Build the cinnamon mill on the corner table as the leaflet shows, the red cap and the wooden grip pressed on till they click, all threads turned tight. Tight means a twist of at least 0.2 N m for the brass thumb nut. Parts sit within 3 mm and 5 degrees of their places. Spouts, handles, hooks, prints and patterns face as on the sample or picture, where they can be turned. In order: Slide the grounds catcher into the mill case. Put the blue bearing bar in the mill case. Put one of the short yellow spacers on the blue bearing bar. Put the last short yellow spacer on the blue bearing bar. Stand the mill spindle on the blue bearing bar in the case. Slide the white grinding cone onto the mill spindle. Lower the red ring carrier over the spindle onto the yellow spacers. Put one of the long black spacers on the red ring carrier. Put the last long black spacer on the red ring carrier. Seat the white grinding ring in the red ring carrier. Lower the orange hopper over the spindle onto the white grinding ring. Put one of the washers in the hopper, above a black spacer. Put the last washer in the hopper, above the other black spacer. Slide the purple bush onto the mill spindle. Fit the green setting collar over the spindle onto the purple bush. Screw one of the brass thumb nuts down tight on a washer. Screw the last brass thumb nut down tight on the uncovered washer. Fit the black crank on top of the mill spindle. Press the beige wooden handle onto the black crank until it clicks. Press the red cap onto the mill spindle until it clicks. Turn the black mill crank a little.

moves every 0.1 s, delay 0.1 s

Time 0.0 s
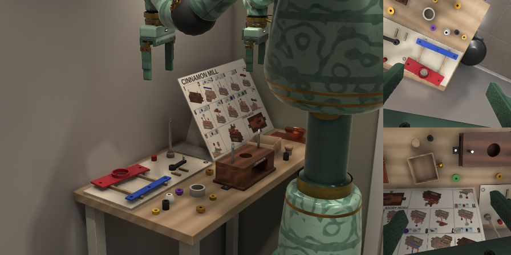C519 R551595681500600500457500410110e615509670 L477581599500600500457500409110e499533530

hold
B499499495
B496496483
R501500500 L501499500 B491493467
B487490452
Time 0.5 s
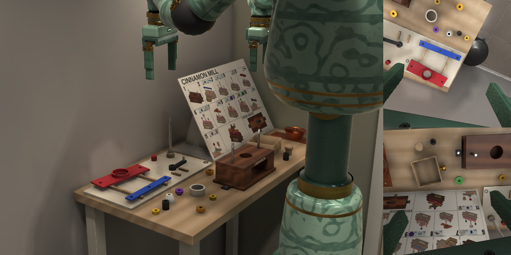C519 R556595682500600500454500411110e618509669 L480581603500600500454500411110e499533532

B484488441
B483487435
R501499499 B483487435
B484488438
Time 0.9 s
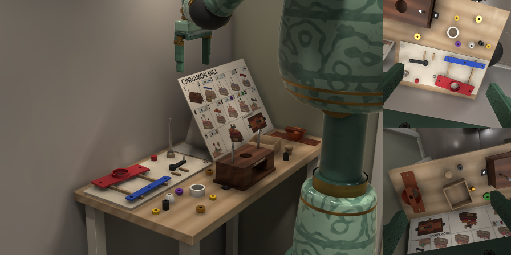C519 R593595685500600500438500421110e648509661 L504581621500600500439500421110e507533547

B486489446
B489491458
B493494473
B497498488
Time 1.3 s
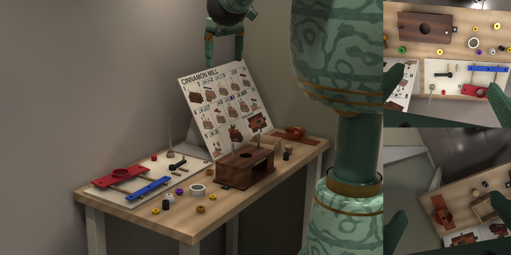C519 R622595682500600500427500431110e675509649 L524581633500600500427500431110e517533560

hold
hold
hold
hold
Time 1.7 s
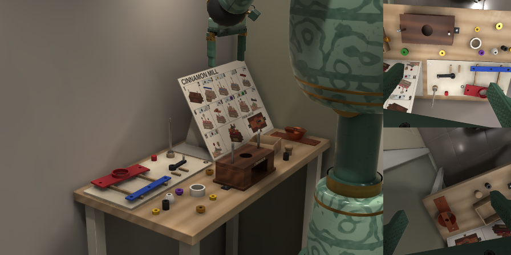C519 R623595682500600500427500432110e678509647 L524581633500600500427500432110e518533561

hold
hold
hold
hold
